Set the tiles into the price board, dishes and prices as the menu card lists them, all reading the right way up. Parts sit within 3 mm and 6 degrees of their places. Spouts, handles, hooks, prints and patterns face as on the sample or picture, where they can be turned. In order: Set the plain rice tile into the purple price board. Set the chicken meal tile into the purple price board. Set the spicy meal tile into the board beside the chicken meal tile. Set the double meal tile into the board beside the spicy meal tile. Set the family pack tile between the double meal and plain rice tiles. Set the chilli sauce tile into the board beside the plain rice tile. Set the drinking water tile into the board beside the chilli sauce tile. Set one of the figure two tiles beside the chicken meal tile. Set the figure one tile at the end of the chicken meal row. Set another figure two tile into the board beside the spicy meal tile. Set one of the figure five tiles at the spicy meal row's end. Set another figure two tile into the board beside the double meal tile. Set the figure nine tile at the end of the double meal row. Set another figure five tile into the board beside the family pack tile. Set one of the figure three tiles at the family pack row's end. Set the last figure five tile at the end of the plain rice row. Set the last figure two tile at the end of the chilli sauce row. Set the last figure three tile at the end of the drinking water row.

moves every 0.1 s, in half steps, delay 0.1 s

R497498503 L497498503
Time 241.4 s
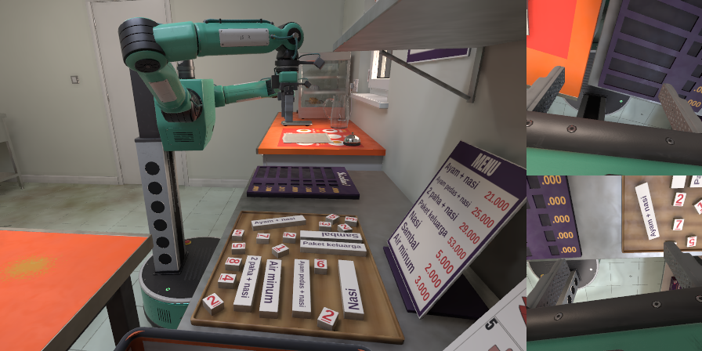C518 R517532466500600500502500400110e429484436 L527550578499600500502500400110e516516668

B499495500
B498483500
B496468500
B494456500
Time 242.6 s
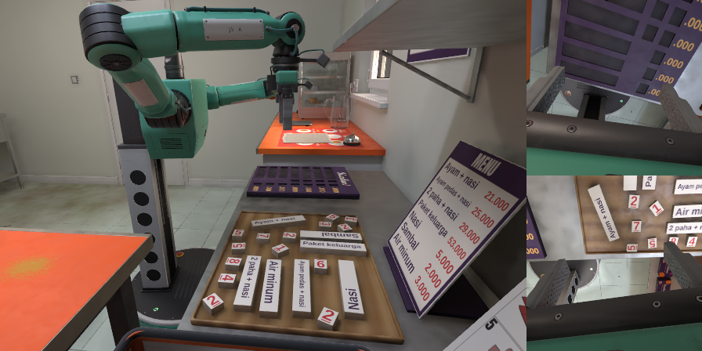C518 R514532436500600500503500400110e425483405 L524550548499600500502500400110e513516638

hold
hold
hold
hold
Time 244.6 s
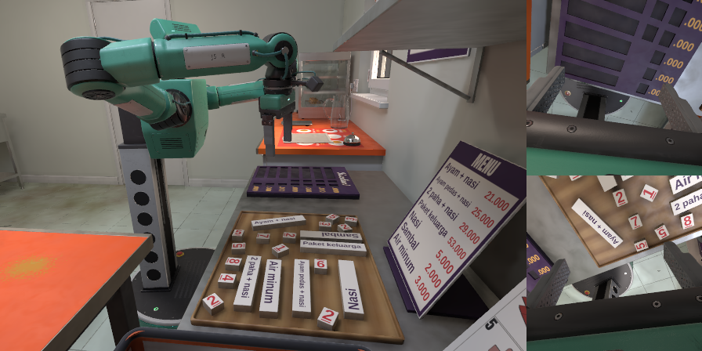C518 R509546422503599511454511412110e416500398 L524550547499600500502500400110e513515637

R496554493511540503500e499554487
R500556500510538505500e505560487
R504558507510538507500e510564488
R510558513510536507500e517566489
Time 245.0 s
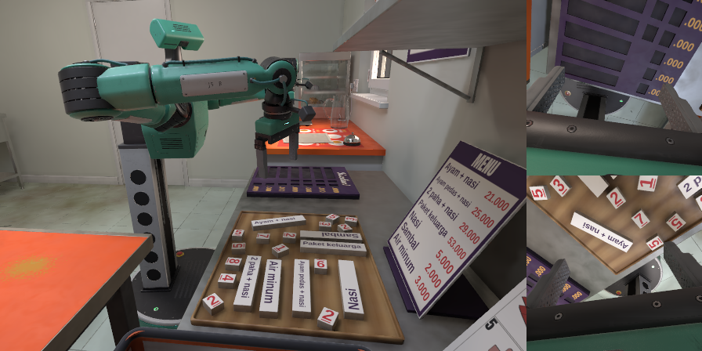C518 R509557421504598518433516428110e415508397 L523550547499600500502500400110e513516637

R515560522510536507500e524568491
R519558532510534510500e533564494
R523554539507532510500e543556496
R527550543505530511500e545554501
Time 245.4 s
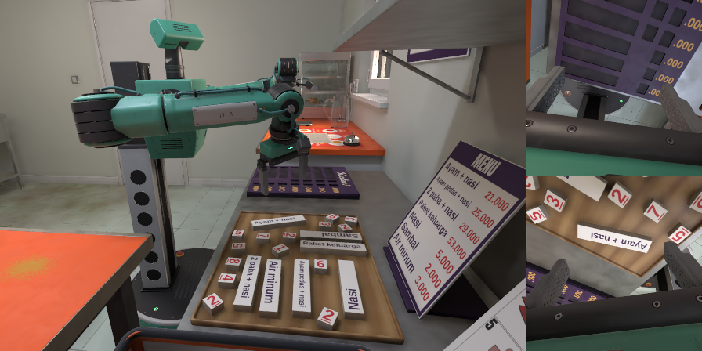C518 R514572427502597525413514452110e422524395 L524550547499600500502500400110e513516637

R531544550504530510500e549546503 Le499500496
R531542553501528510500e555538506 Le499500499
R534534556498526510500e559530507
R534528556498524510500e562522510
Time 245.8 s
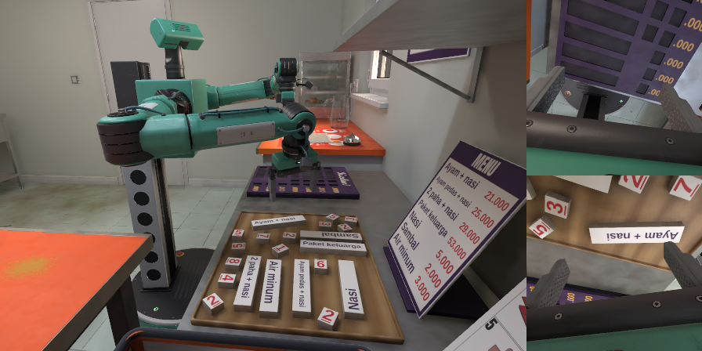C518 R522582438499597526404507472110e433532396 L523550547499600500502500400110e513515637

R531522556495522510500e561512512
R531518553493522507500e559504513
R531512550491520505500e558498514
R528508545490520504500e556492516
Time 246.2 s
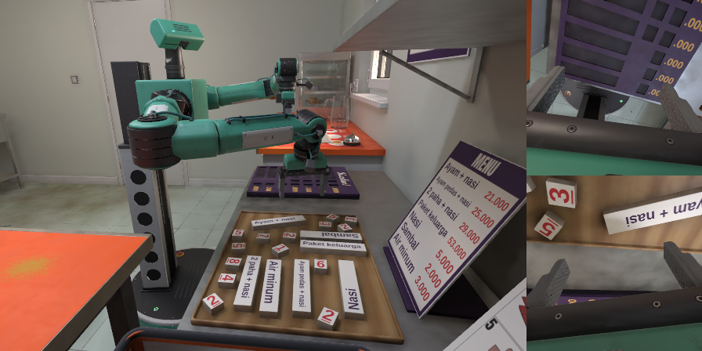C518 R529586449497598522401500488110e446533399 L524550547499600500502500400110e513515637

R526504542489518503500e555486517
R523502536487518501500e549486517
R520498530487516501500e546484517
R519496526487514501500e543480517
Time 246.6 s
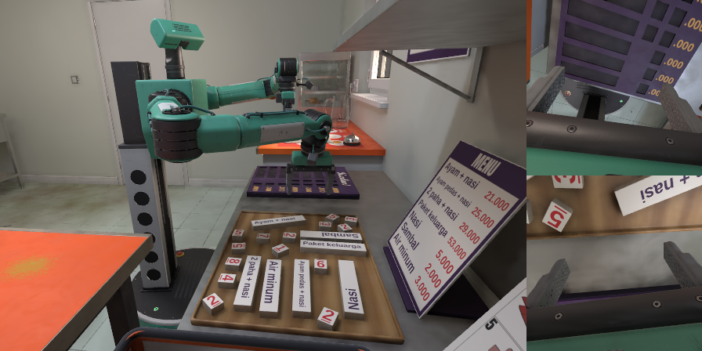C518 R535587457498599513400497502110e456530402 L524550547499600500502500400110e513515637

R519494520489514500500e539478515
R515494516489514500500e534476515 Le500500500
R512494513490512498500e527478513
R510492510492510497500e522484512
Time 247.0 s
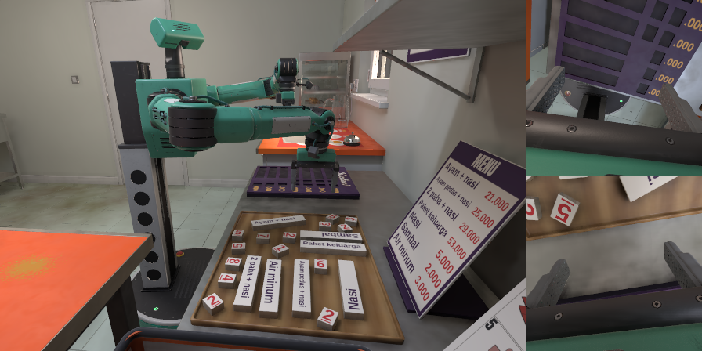C518 R539587460499600505401498512110e462525405 L524550547499600500502500400110e513515637

R507492507492508497500e518482510
R505494506493506498500
R504494504496504498500
hold
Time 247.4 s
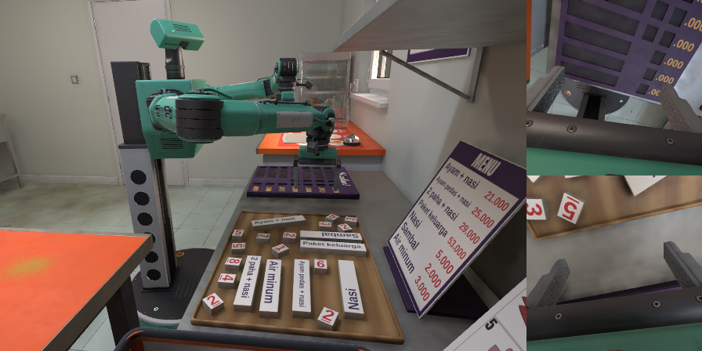C518 R540586461500600501401500517110e465522407 L524550547499600500502500400110e513515637

R499496501
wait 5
R497494503
hold
R497496503
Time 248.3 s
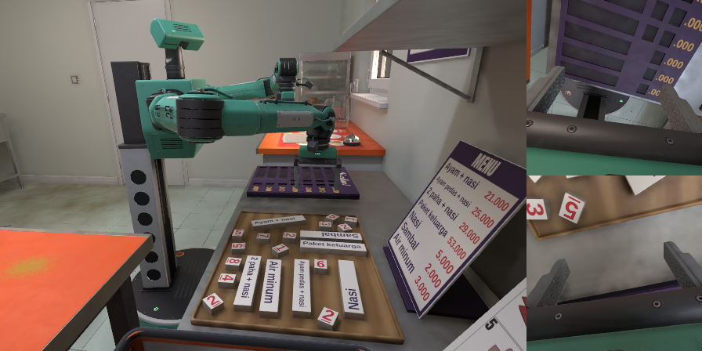C518 R540585461500600501401500517110e465522407 L524550547499600500502500400110e513515637

hold
hold
R499498496500500500460
R499498487500500500460
R498498466500500500460
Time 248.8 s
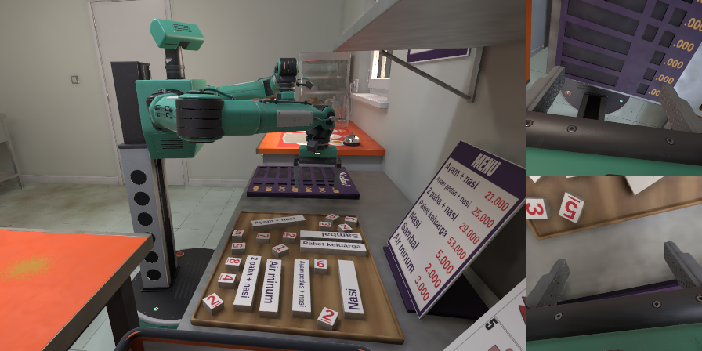C518 R540585461500600501401500517110e464522406 L524550547499600500502500400110e513515637

R499496441
R500496415e465500483
R499498397497500500460e461502482
R500496387497500500474e464502485
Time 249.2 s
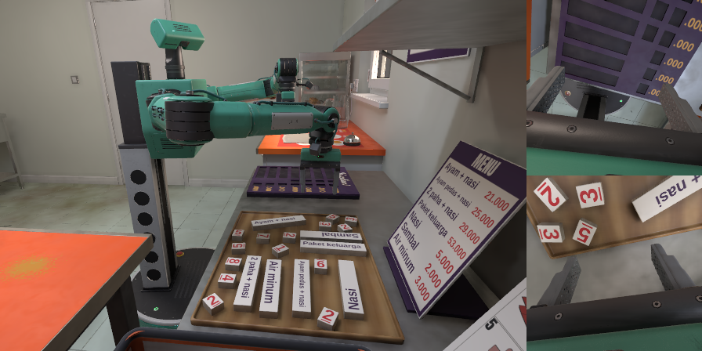C518 R541585446500600501401500517070e456523402 L524550547499600500502500400110e513515637

R500498384
R502496385
R502498385
R500498384
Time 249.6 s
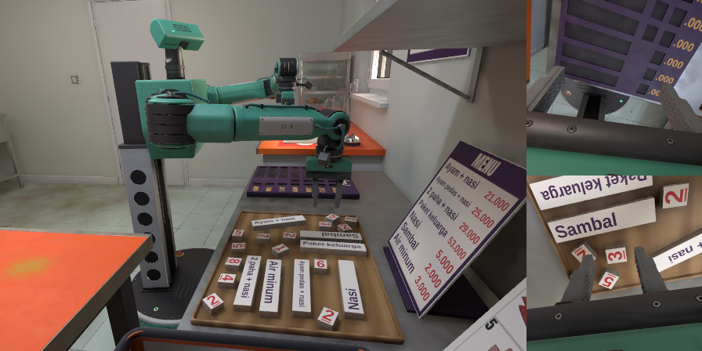C518 R541585420500600500401500517046e450524400 L524550547499600500502500400110e513515637

R500498384
R500502384e504498502
R500510384
R502520391
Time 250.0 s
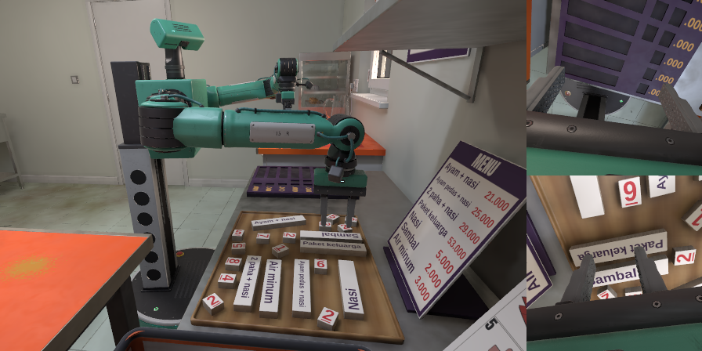C518 R542586394500600500401500517046e449525400 L524550547499600500502500400110e513515637

R501530400
R501532422
R501532446
R501524472
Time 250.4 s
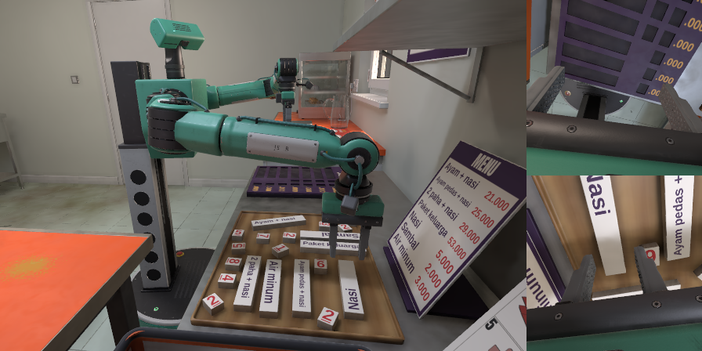C518 R542593374500600500401500517046e454527401 L524550547499600500502500400110e513515637

R499516490
R497506500
hold
hold
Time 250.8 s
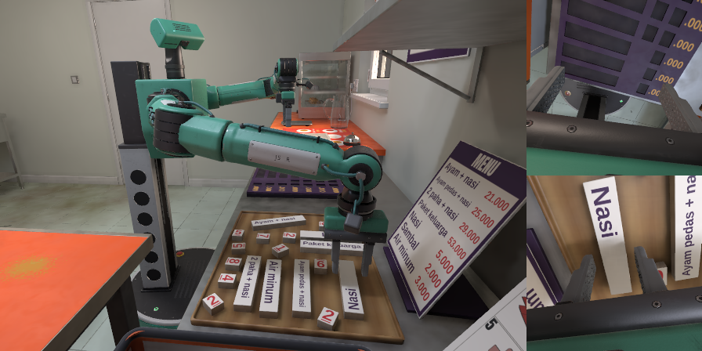C518 R542596372500600500401500517046e454528401 L523550547499600500502500400110e513515637

hold
R500510503501500499500
R501522501
R501528501
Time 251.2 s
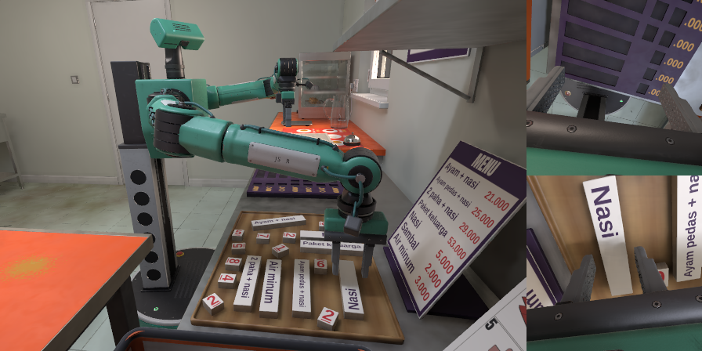C518 R543599372501600501401500517046e455529402 L523550547499600500502500400110e513515637

R500526503e514504506
R497520503
R497512503
R499506501
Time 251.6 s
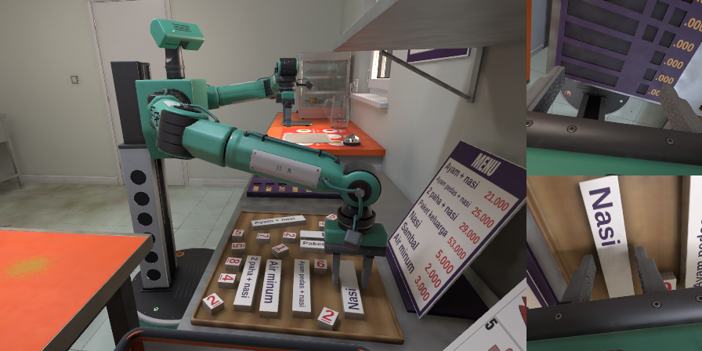C518 R543604372500600500401500517046e456529402 L524550547499600500502500400110e513515637

R499502501
hold
hold
R497496503500500500460
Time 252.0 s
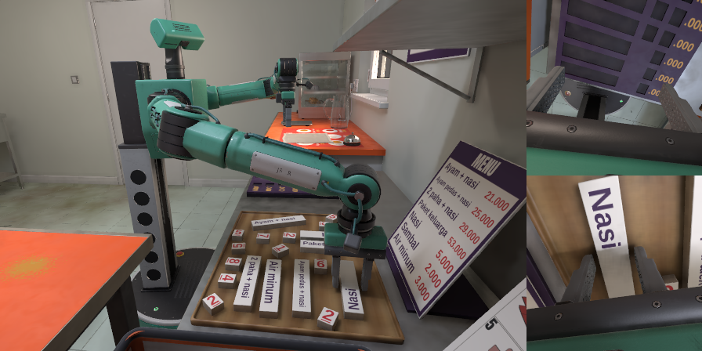C518 R543605372501600501401500517046e456530402 L524550547499600500502500400110e513515637

R497496503500500500460
R499496501500500500460
R499496501500500500490
R498496504500500500490
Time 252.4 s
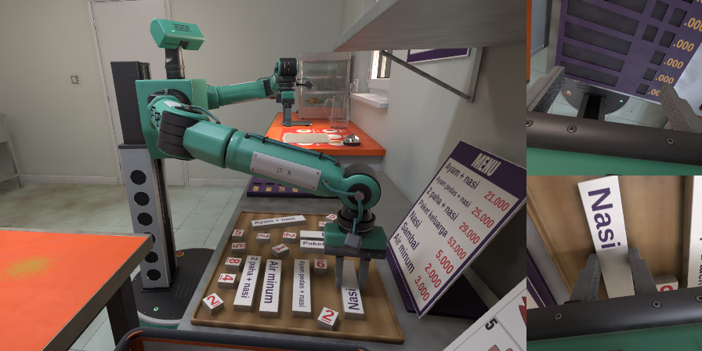C518 R543605371500600501401500517033e457530402 L524550547499600500502500400110e513515637

R497496503500500500490
hold
hold
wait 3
R499488501 L498498507
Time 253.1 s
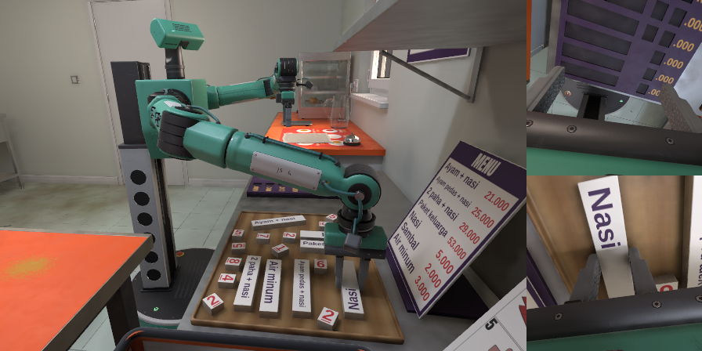C518 R543605372500600501401500517033e457530402 L524550547499600500502500400110e513515637

R497476503 L502498514500498500500e495484513
R498462504 L509498533500492500500e491476528
R497454508 L513498551500488500500e487486545
R497454523500496500500 L518498571500484500500e483494560
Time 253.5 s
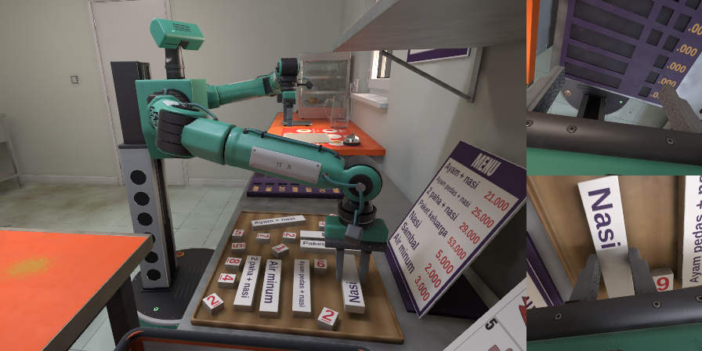C518 R543599372500600501401500517033e455528402 L526550553499600501507501400110e511512644

R495458541500490500500 L520498585500482500500e474478571
R490472568500474500500 L519498595500480500500e468480580
R485484594500458500500 L516496598499478499500e467494578
R484494614500446500500 L510498598500478500500e465506577
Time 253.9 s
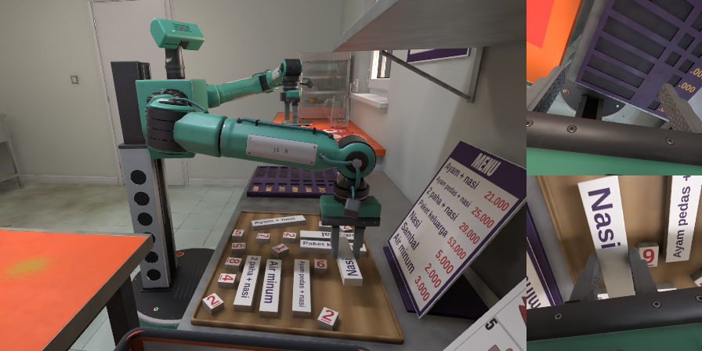C518 R541593386500600500400500498033e449526400 L530550573500600500522500402110e504509661

R485496624500440500500 L507498595500478500500
R485498627501436501500 L503500593500478500500
R485498630501434501500 L499500595500478500500
R485498630503436500500 L495498593500480500500
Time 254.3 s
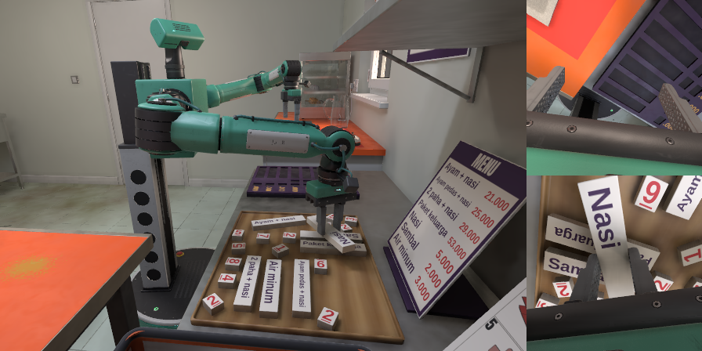C518 R538593413500600500412500453033e446526399 L531550593499600500538500407110e495511678

R484498628501436501500e521494508 L492498590500480500500
R484498628501436501500e529492511 L488498589500478500500
R484498628501436501500e536494512 L485500583500480500500
R485498630500436500500e546498517 L484500570501484501500
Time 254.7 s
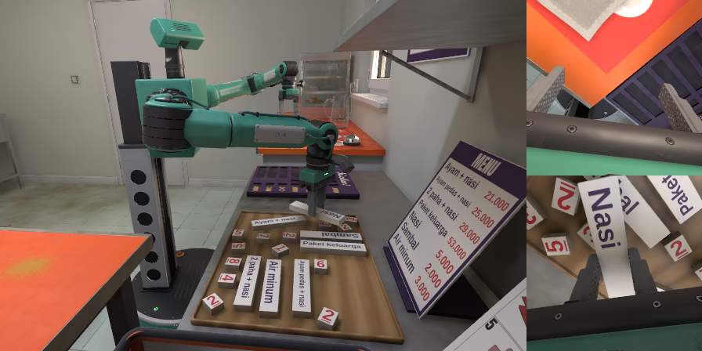C518 R535593440500600500444500417033e451525400 L529550612500600499552500414110e483513691

R485498630500436500500e553492521 L487498553501486501500
R484500628501436501500 L492498532
R484498625501436501500 L495498515500496500500
R484498625500436500500 L497498506
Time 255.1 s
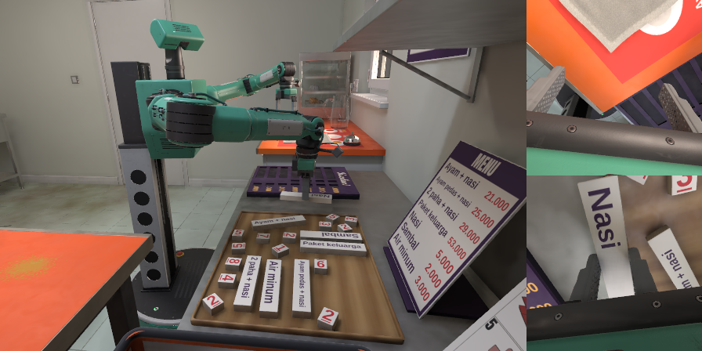C518 R532593465500600500483499401033e460524404 L528550620499600500557500418110e479514696

R485498627501436499500e577492546
R485498627503438500500 Le500494500
R484496628501436501500
R484498628500436500500
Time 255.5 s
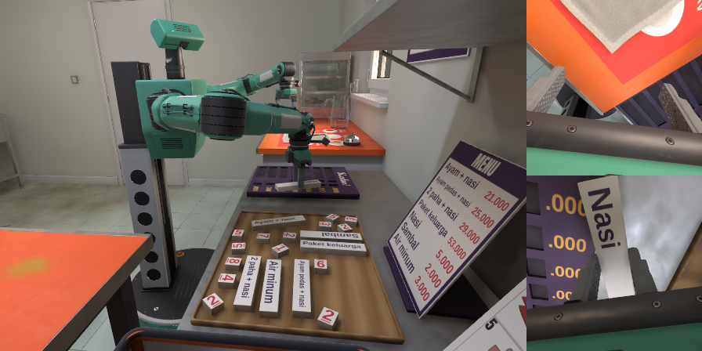C518 R529593495500600500537500407033e481522417 L528550620499600500558501418110e478513696

R484500625501436499500
R484498625501438499500
R484496625500438500500e577496593
R484500625500436500500e574496604
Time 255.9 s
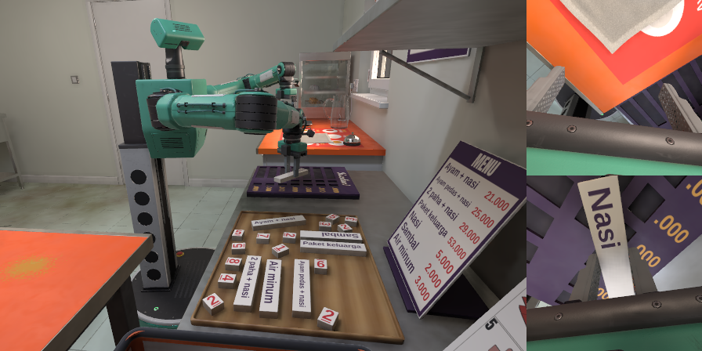C518 R525593523500600499576500435033e499523436 L528550620499600500558501418110e478513696

R484504625501436499500e565504604
R484506620503440500500e555508602
R484510609501444501500e545510600
R489510585500456500500
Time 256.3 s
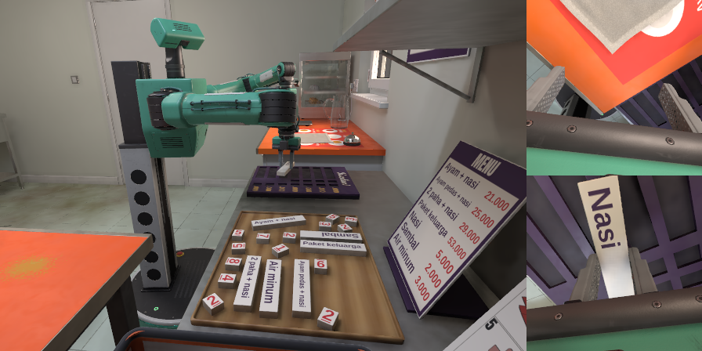C518 R522595549500600500597500475033e511523458 L528550620499600500558500418110e478514696

R493508559501470499500
R493506531501484499500
R495504510
R497502500
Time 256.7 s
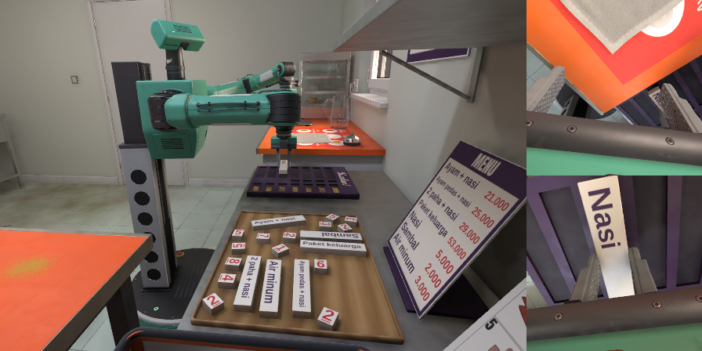C518 R521596558500600500599500490033e514525467 L528550620499600500558500418110e478514696

R499500499
hold
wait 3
R499498496 L496496496
R499498493
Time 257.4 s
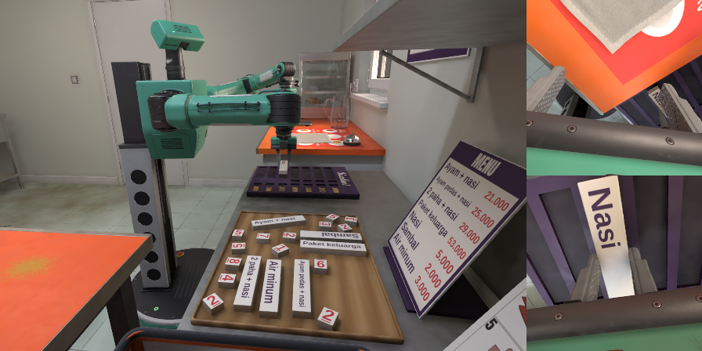C518 R521597558500600500599500490033e514525467 L528550620499600500558500418110e478514696

L496496496
hold
hold
hold
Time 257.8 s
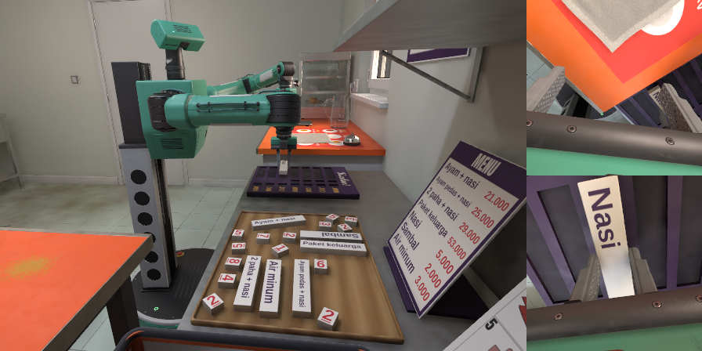C518 R521597557500600500599500490033e514525466 L527550620499600500558500418110e478513696

R499508499
R497516497
R497518497
R497518497
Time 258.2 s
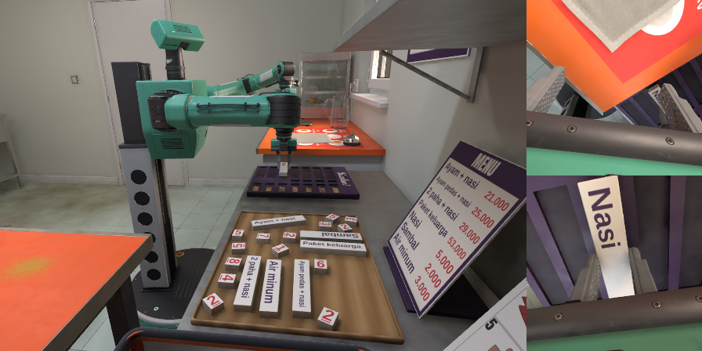C518 R521600557500600500599500490033e514527466 L528550620499600500558500418110e478513696

R499514499
R499508499
R499504499
hold
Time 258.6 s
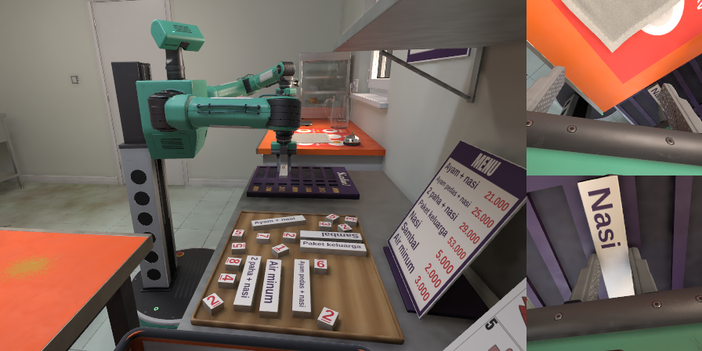C518 R521602557500600500599500490033e514528466 L527550620499600500558500418110e478513696

hold
hold
R497500500500500500510
R497500500500500500507
R499500499
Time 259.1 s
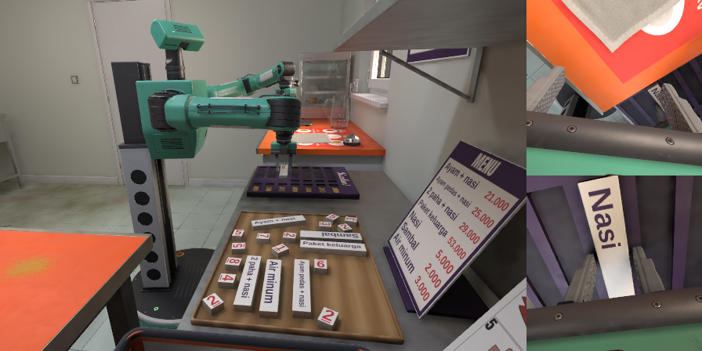C518 R521602557500600500599500490040e514529466 L528550620499600500558500418110e478514696

hold
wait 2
R499492499
R497484497
R497476497
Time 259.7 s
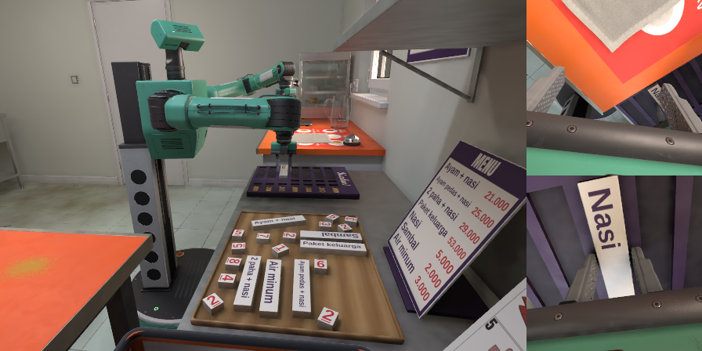C518 R521601557500600500599500490040e514528466 L528550620499600500558500418110e478513696

R497470494
R496468482500502500500
R494472462500506500506e487480460
R492482433500516500500e476484434
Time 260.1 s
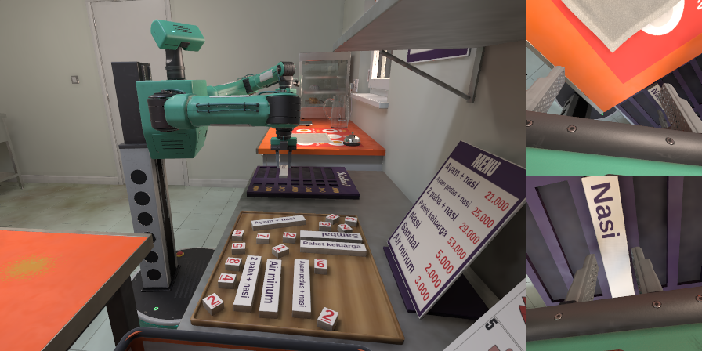C518 R521596554500600500599500488040e512524462 L528550620499600500558500418110e478513696

R490490408500526500500e464492413
R488496388500534500500e450496398
R486498378500538500500e438502391
R485500374500540500500e425502386
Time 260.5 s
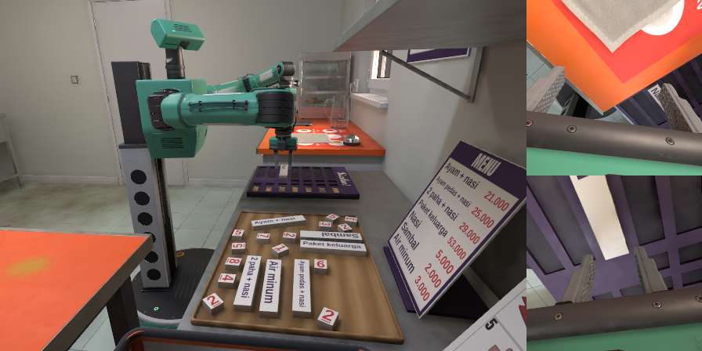C518 R519594534501600500595500468046e502523440 L527550620499600500558500418110e478513696

R485498374500540500500e417500392
R485498377500540500500e412502404
R486498375499542501500e404506407
R486500375499540501500e399504417
